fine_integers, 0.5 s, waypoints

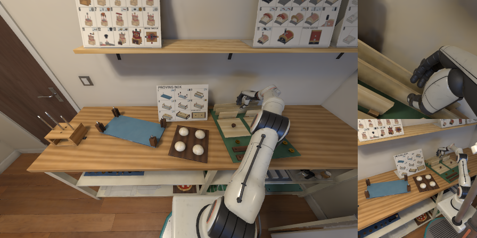R 841 -371 990, 19 2 -98, 98 8 19, 26, tips 21 43 176, 34 90 178, 9 90 178, -14 57 94, -31 56 85. Base. Head 0 44. Camera 25 155 1615, 72 0 -70, 0 -100 0
84064,-37094,98993,20391,22136,2106,2566,2133,4304,17623,3357,9001,17765,880,8999,17799,-1422,5693,9366,-3051,5558,8504,0,0,0,10,7675

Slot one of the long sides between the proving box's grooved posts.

84637,-36469,94695,20068,22320,2251,2572,2147,4299,17621,3362,9018,17769,880,9015,17806,-1430,5689,9371,-3012,5571,8506,3,-13,2,15,7674
